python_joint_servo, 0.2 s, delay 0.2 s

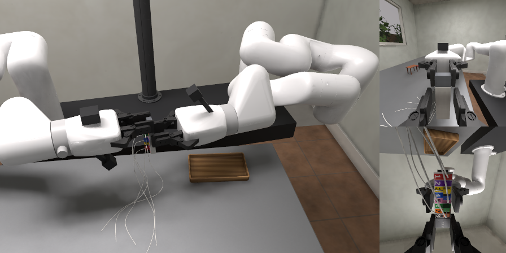R joints 94 -93 -96 159 -9 22 92, 361 -60 980, -9 100 -1, -100 -9 -1, 24. L joints -64 101 87 159 34 -13 -132, 358 -20 943, 9 -100 0, -100 -9 0, 38. Camera 931 -78 1420, -76 17 -62, 22 98 0
right.servo_j([1.646, -1.622, -1.684, 2.768, -0.158, 0.386, 1.598])
right.gripper.move(0.024)
left.servo_j([-1.120, 1.760, 1.514, 2.781, 0.596, -0.233, -2.302])
left.gripper.move(0.038)

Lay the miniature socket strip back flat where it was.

right.servo_j([1.635, -1.571, -1.655, 2.765, -0.205, 0.402, 1.551])
right.gripper.move(0.000)
left.servo_j([-1.228, 1.677, 1.508, 2.800, 0.613, -0.118, -2.282])
